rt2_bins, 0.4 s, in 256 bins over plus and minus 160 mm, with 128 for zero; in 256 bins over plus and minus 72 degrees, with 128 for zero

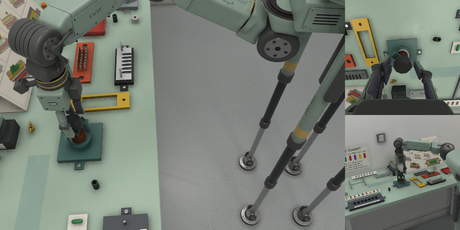R 737 286 113, 0 0 -100, -7 100 0, 56. Base. Camera 469 709 759, 4 -58 -82, -100 -7 0

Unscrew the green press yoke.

0 128 128 128 128 128 38 220 128 128 128
